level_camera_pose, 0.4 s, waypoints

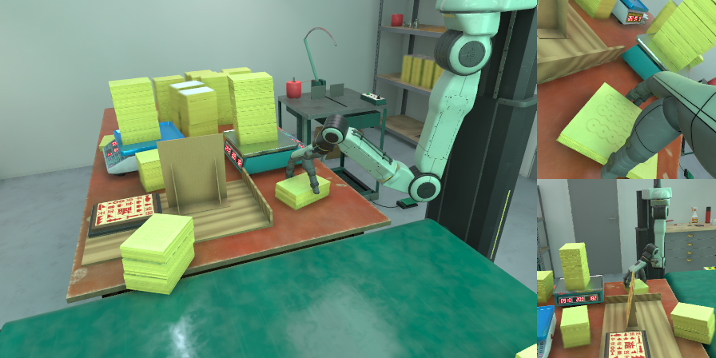R 97 599 1185, -1 100 4, -59 -4 81, 115, tips 20 -14 147, 31 126 149, 8 126 150, -13 49 78. Base. Camera 1439, -2 44 90, 100 4 0
R524650546499600504441496581115t500500500i500500500m500500500r500500500 B500500500

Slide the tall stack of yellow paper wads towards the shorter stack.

R524649546r500499501
